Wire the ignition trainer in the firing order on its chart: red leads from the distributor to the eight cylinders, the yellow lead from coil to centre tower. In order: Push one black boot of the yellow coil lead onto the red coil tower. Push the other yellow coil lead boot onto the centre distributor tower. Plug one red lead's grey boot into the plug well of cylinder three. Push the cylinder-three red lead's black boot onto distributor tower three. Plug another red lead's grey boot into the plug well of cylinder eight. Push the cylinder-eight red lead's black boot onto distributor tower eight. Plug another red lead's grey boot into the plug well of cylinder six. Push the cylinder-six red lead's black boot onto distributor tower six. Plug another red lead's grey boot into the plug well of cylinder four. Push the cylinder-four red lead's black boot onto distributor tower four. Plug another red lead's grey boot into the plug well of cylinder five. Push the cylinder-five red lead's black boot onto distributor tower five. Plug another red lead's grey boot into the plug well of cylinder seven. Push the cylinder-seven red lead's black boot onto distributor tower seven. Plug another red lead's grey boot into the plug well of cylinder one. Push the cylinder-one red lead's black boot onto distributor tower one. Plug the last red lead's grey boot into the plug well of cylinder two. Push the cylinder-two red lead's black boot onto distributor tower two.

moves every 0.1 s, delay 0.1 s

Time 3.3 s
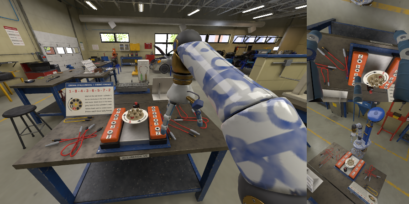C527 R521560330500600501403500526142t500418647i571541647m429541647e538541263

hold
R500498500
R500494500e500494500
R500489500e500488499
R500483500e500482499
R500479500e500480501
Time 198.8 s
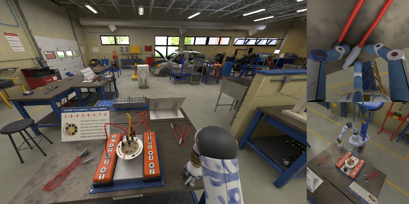C527 R558684339497600494562497421038t500473647i524513646m477514646e540557299

hold
Rt500505500i496499500m503498500
Rt500510500i492496500m508495500
Rt500512500i490495500m510494500
Rt500511500i490494500m510494500
Rt500502499i498499499m503498498
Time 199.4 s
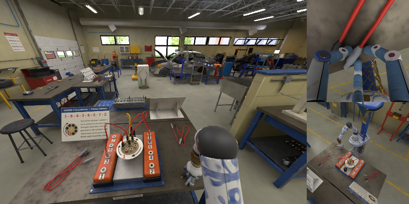C527 R558684339496600494562497421023t500482647i516510647m483511647e540557299

Rt500511493i488492491m514490490
Rt500520487i478486483m524484481
Rt500524485i475485480m525483480
R500500500t500525485i480485485m518485486
R500500500i484486488m512486490
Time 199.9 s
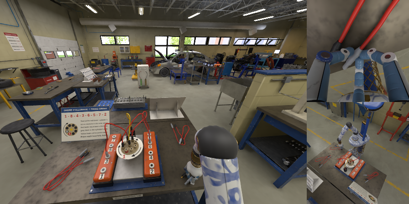C527 R558684339496600493562497421007t500484645i507507641m495507640e540557299

Ri485486489m511486491
Ri485485488m511485491
R500500500
hold
Rt500524485i485484487m510485490
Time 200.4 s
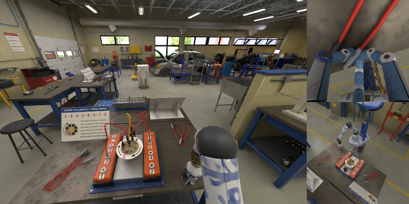C527 R558684339496600493562497421006t500485645i508506642m495506641e540557299

hold
Rt500525484m509484490
hold
Rt500524485i486484488m508484491
R501494500501500500500
R501481500503501501500m507484492
R503466500506500503500
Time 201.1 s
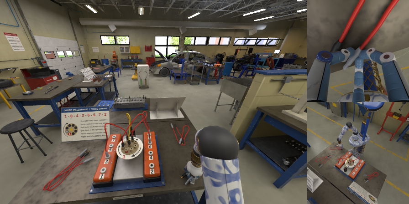C527 R559681339496600495561499421006t500485645i508506642m495506641e540555296

R505453501510497506500i487483488m506483492
R508445504514493508500
R510444506517487510500
R512445510519481510500t501524485i488483488m505483493
R512448512521477509500
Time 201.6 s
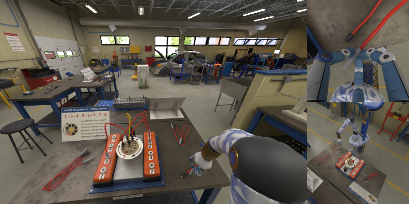C527 R562657342482597516570524433006t500485645i507506642m495505642e546545277

R511452513523474507500
R510457513524474505500t501525484i489483488m504483493
R509462514525474503500
R507466513525474501500t501525484m503483494
R505469513526475499500
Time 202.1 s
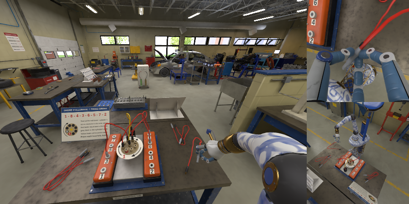C527 R567631350459581543587548492006t500484645i507506642m495505642e551542265

R503471514527476498500t501525484i490482489m502483494
R502474514529477497500
R501476514529478496500
R499478514530479495500t501526483i491482489m501484494
R497479514530481494500
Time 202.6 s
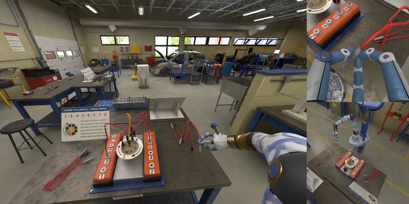C527 R567617357443558558581531549006t500484645i507505642m494504642e555543267

R494481515531482494500
R491482515531483494500
R488485517531484495500
R480487521529483496500
R472494524523484498500t501526482i492481489m500484495
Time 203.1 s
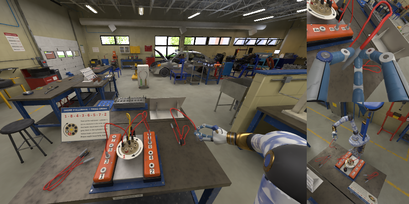C527 R560607366428532562562488578006t500484645i507505642m494505642e560546275

R463506525513485501500
R460519522504486505500
R463534517497489508500
R470545511492492509500
R476551505491495508500
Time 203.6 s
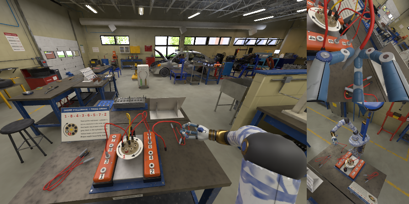C527 R541619376414521546544487589006t500484645i507505642m494504642e565556292

R480551502493497506500
R479546499496499503500
R473535497498500501500t501527482i492482490m499485496
R464521495
R457511494
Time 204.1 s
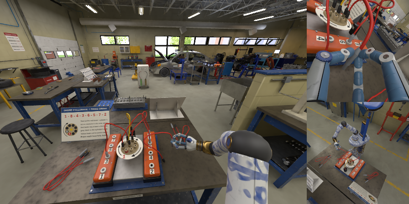C527 R530639376411518542542496591006t500484645i507505642m494504642e567564302

R452506494e478494502
R452505494
R455504495
R461503495
R466502495
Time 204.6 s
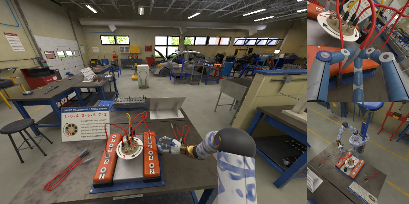C527 R504643373411519542542496591006t500484645i507505642m494504642e556562304

R471504496
R478507497
R486509498
R493505499
hold
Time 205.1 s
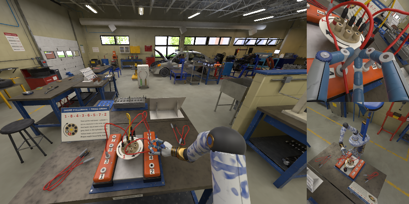C527 R493646371411519542542496591007t500483645i508505642m494505642e552563306

R500500500
hold
hold
hold
hold
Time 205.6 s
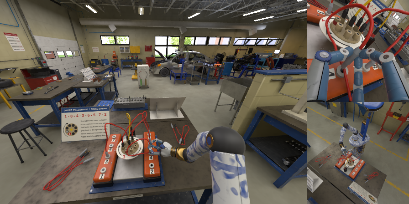C527 R493646371411519542542496591008t500481645i507506643m493505642e552563306

R501504501502499498500
R501507502504499497500
R501506502
R501503501501500499500
hold
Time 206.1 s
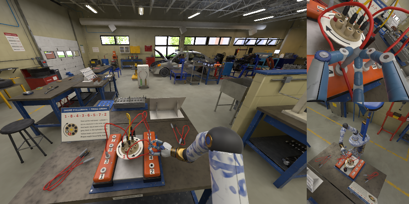C527 R494648372411519542541491591009t500481645i508507643m493506643e552565307

hold
Rt501530482m501482494
hold
R501503499501500499500
R501505499502500499500
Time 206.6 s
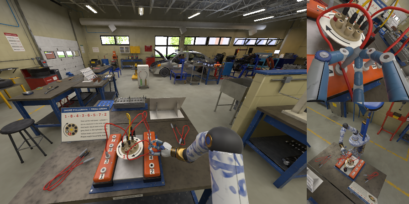C527 R494648372411519542541491591010t500482645i508507643m492506644e552565307

R501507499
R500508499500500499500t501528482i490479488m503481492
R500508499t500523487i478485481m521485481
R500507500
Rt500511495i480491484m522492483
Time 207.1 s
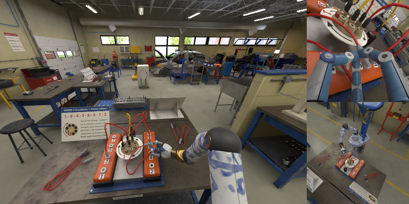C527 R494651372412520543541489590000t500496639i506504641m493502642e553566308

Ri481489485m521490484
Rt500490508i505502505m497503505
Rt500491507
R500500499t500492505i502500502m500501501
Rt500507497i488493493m513493492
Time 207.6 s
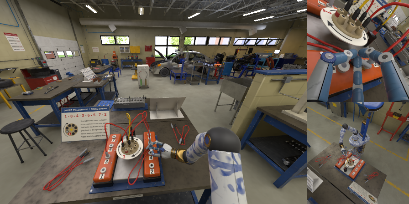C527 R494651372412520543541489590006t500488646i509505645m491505646e553566309

R502496499502496494500t500507496i490494494m510494493
R505489498504491484500t500497499i502501499m498502499
R507485497505487478500t500487502i513508502m487508502
R505484498506485476500t500485502i515510503m485510503
R502486500506485475500t500489502m487508503
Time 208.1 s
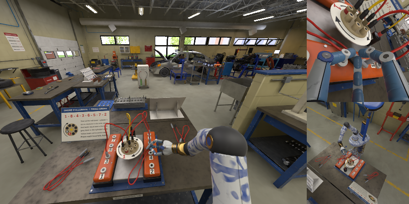C527 R496647370414541530521474594020t500480646i515508645m485508645e548558300

R498488502506486475500
R495490503506486475500
R494491504505486475500
R493491504505486475500
R493491504506485475500
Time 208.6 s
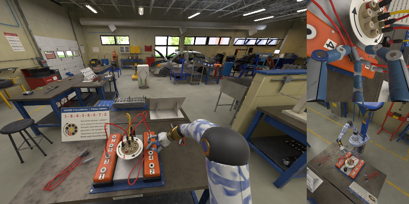C527 R495642371434573516481463591034t500475646i521513646m478512646e539553293

R492493504506485475500
R491495504506486475500
R490499505506486475500
R489504506506486475500
R487508507506486475500
